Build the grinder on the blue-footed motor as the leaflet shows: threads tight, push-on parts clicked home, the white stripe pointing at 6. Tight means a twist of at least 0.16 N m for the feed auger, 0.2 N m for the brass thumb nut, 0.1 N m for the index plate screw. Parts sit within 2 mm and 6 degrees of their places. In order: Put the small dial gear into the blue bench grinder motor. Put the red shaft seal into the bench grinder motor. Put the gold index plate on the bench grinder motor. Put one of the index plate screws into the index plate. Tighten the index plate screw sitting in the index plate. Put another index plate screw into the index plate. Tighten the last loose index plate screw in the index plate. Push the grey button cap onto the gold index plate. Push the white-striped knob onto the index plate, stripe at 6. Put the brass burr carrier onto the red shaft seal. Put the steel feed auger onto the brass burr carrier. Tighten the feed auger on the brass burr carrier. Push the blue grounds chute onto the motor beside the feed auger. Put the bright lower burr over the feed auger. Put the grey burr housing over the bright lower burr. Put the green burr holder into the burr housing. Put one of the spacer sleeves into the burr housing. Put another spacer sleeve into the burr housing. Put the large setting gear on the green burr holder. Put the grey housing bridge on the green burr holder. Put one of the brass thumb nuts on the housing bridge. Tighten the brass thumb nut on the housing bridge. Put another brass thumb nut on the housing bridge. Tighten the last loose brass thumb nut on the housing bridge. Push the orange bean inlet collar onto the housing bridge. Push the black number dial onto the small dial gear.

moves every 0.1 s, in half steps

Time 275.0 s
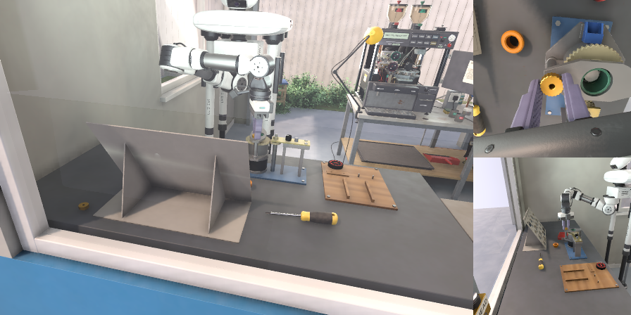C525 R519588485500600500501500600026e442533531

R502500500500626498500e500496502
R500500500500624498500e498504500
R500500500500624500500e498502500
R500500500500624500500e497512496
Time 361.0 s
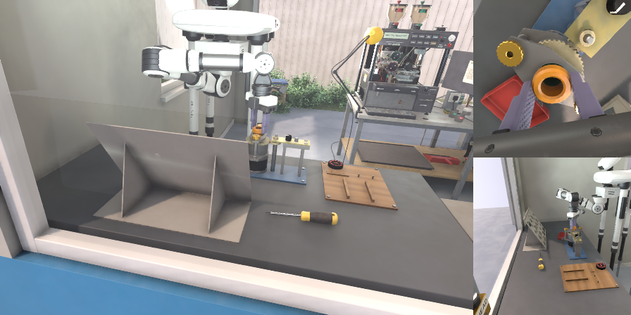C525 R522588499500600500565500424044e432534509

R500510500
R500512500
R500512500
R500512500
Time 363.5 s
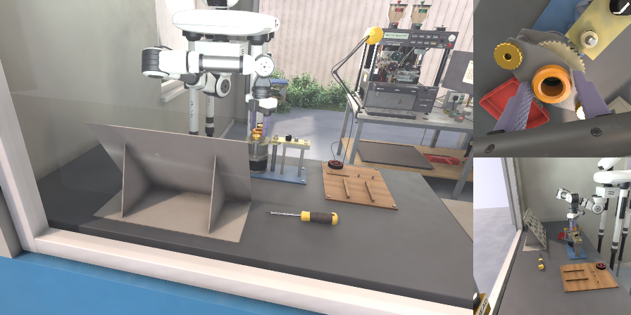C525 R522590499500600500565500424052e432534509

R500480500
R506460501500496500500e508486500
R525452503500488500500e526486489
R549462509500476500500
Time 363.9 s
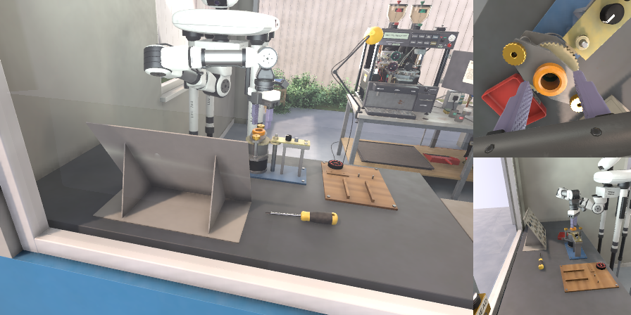C525 R525582499500600500569500428052e434532508

R581486511500458500500
R609508516500444500500
R628520519500436500500
R634522519500434500517e636524454
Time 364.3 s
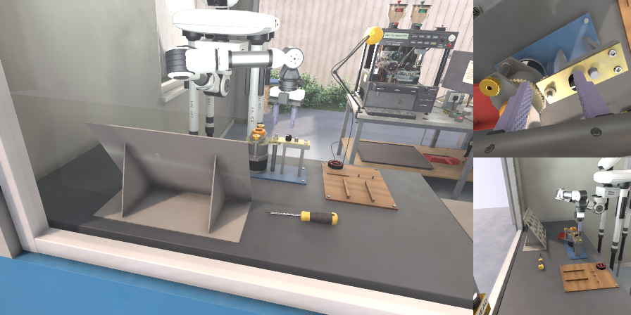C525 R544583502500600500589500454052e454532499

R636522519500432500500e640530463
R636522519500432498500
R636524519500432498500
R634528519498432498500
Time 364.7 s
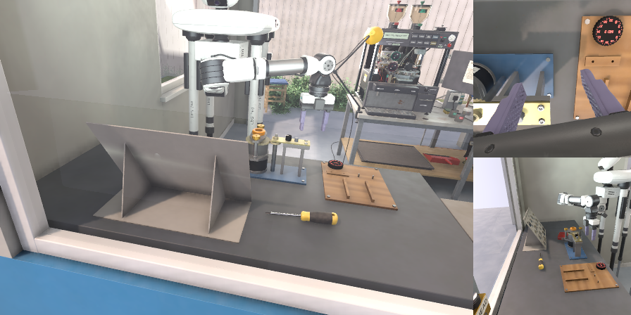C525 R575588506499600500600501507069e482538493

R630542518498434498500
R619560516500440498500
R598586512500452498500
R573602509500464498500
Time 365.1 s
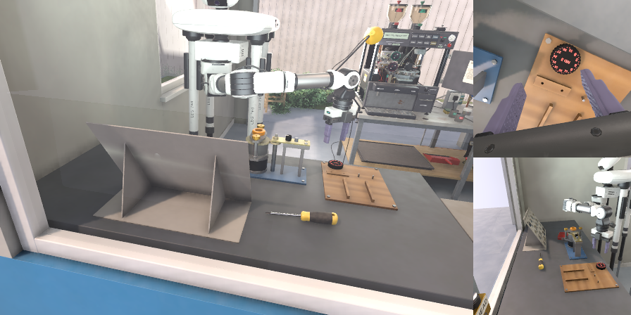C525 R597602510499600500590501544069e506546496

R544598504500478498500
R520580500500490498500
R506554499498496498500
R502532500
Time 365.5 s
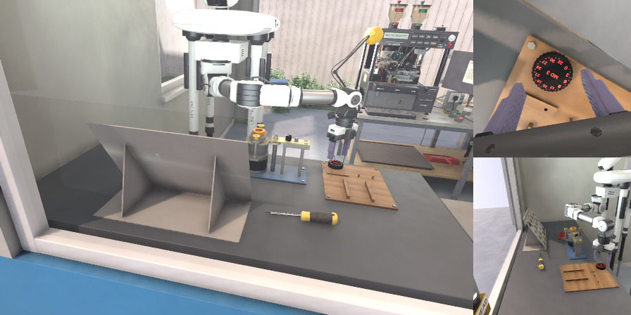C525 R602616510500600500586500551069e512554497

R500514500
hold
R500500498
hold
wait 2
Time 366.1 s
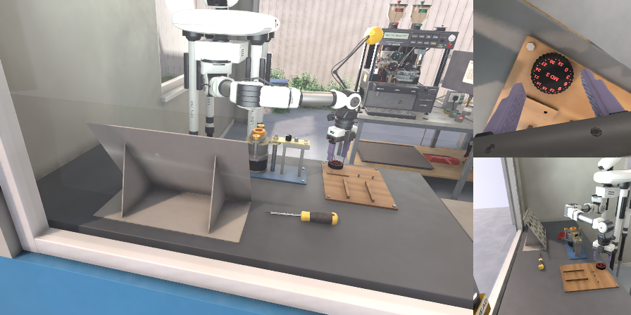C525 R602617510500600499586500551069e512555496

R500514500
R502528498
R502534498502498500500
R500528500
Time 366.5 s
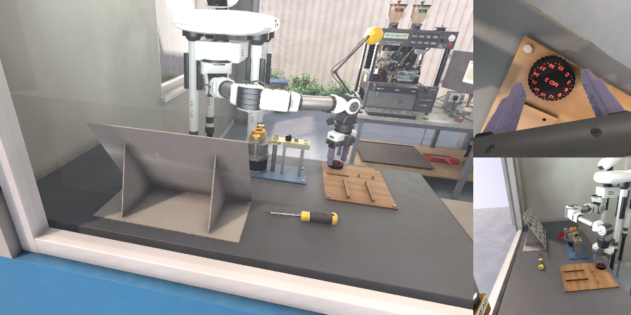C525 R602622510500600500585500552069e512557496

R500520500500500500500
R500510500
R500504500
R500502500
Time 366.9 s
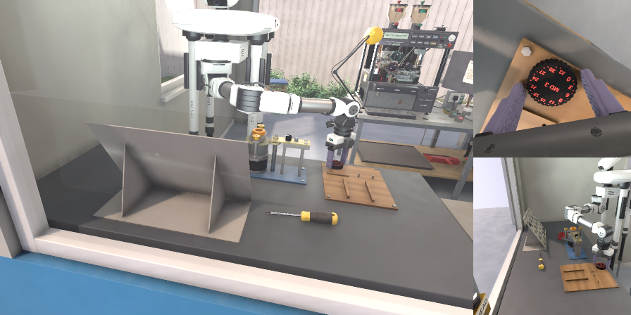C525 R602624510500600500586500552069e512558496

hold
R500500500500500500470
hold
hold
hold
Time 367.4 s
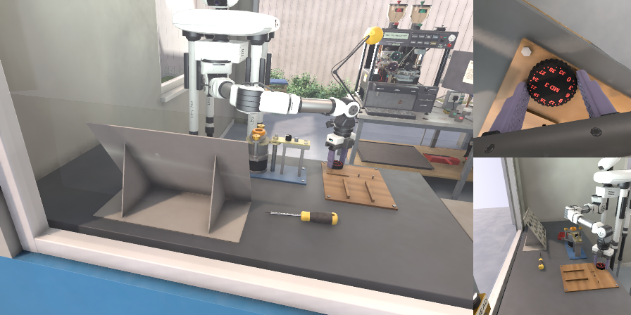C525 R602624510500600500586500552059e512559496

hold
hold
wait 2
R500478500e500496500
R498452500
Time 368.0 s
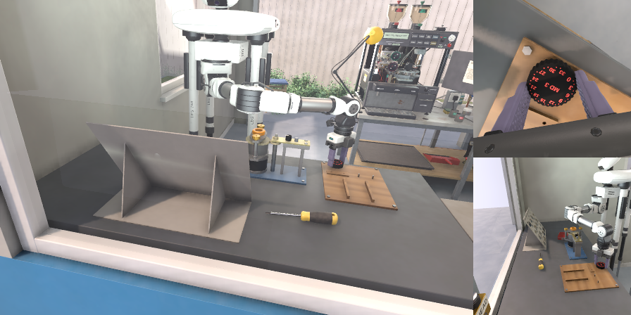C525 R602622510500600500586500552055e512558496

R489416498
R475394495
R451384489
R426392484
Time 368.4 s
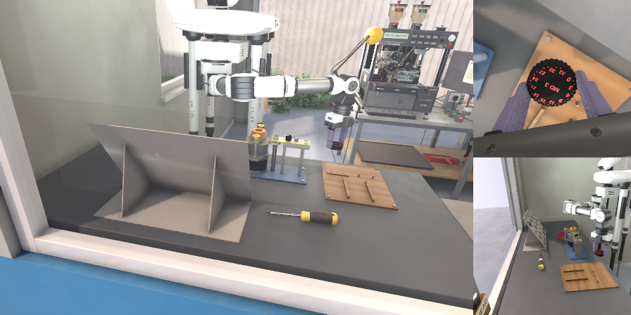C525 R595601508501600500586500552055e507549495

R402410478
R385430475500498502500
R372448471e380482488
R366460470
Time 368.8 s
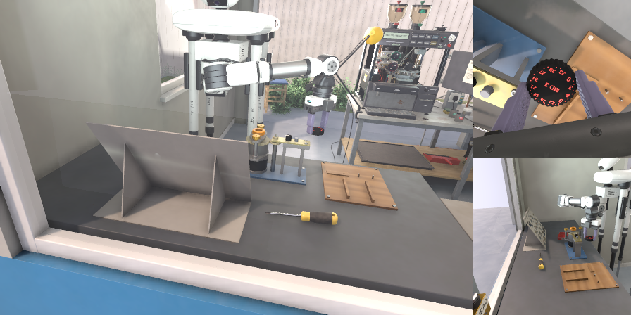C525 R571587503500600499585500552055e485541493

R364468469502498500500
R366470470
R379474472
R396482477
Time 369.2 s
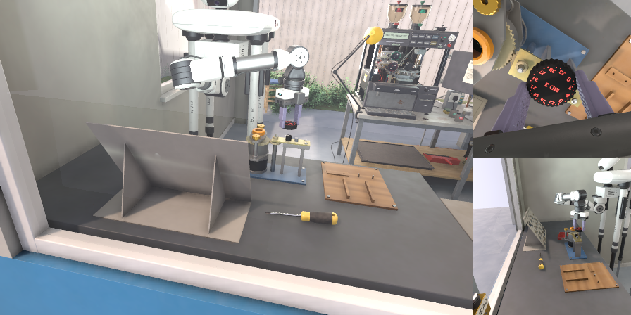C525 R546581497501600500585499553055e459540495

R428504483e431498521
R457522490e455488519
R481526495e480486512
R494516499e491496504
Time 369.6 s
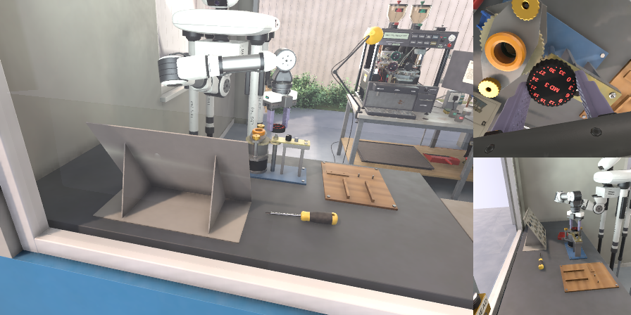C525 R538585496500600500585500553055e448539499

R498508500
R500502500500500500500
hold
hold
R500502500
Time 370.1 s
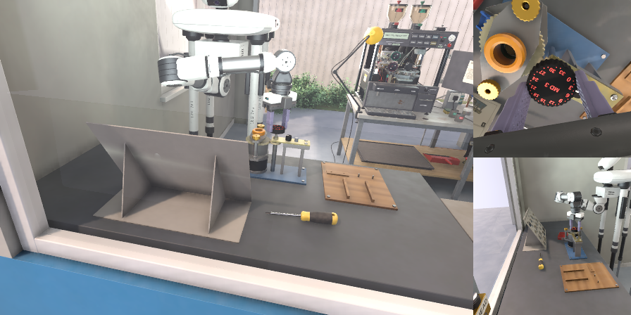C525 R538585496500600500585500553055e448539499

R500506498
R500510498
R500512498
R500512500
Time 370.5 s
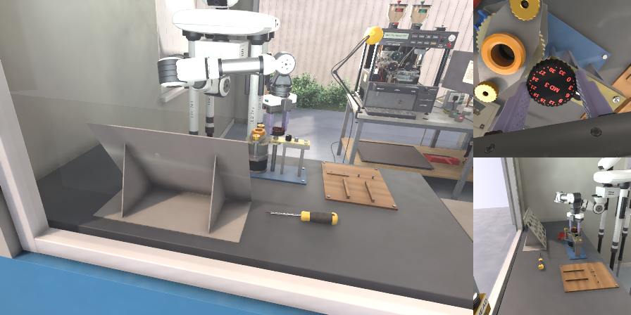C525 R538587495500600500585500553055e447540499

R500512500
R500510500
R500510500
R500510500
